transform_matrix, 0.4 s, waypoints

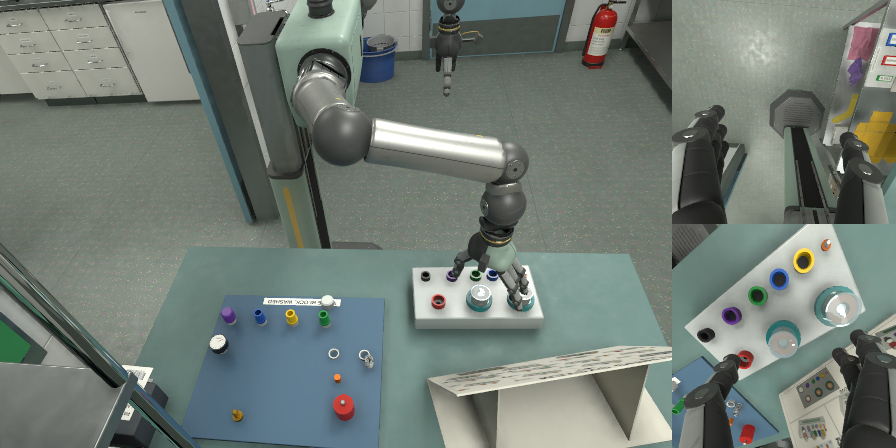R 448 -544 134, -4 0 -100, 91 -42 -3, 109, tips 0 -62 148, 23 80 144, 0 65 149, -23 83 143. L 380 155 236, 0 0 -100, 0 -100 0, 126, tips 0 76 145, 23 -74 147, 0 -74 147, -23 -74 147. Base. Camera 312 -1157 945, -19 68 -71, 98 14 -12
right matrix: 0.421 0.906 -0.036 0.448 0.907 -0.421 0.001 -0.544 -0.014 -0.033 -0.999 0.134; gripper: 0.109; thumb: 0.000 -0.062 0.148; index: 0.023 0.080 0.144; middle: 0.000 0.065 0.149; ring: -0.023 0.083 0.143
left matrix: 1.000 0.001 -0.002 0.380 0.001 -1.000 0.001 0.155 -0.002 -0.001 -1.000 0.236; gripper: 0.126; thumb: 0.000 0.076 0.145; index: 0.023 -0.074 0.147; middle: 0.000 -0.074 0.147; ring: -0.023 -0.074 0.147
base: 0.000 0.000 0.000

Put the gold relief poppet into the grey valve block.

right matrix: 0.421 0.906 -0.036 0.448 0.907 -0.421 0.001 -0.543 -0.014 -0.033 -0.999 0.134; gripper: 0.126; thumb: 0.000 -0.075 0.145; index: 0.023 0.102 0.129; middle: 0.000 0.074 0.147; ring: -0.023 0.102 0.130
left matrix: 1.000 0.001 -0.001 0.380 0.001 -1.000 0.000 0.155 -0.001 0.000 -1.000 0.236
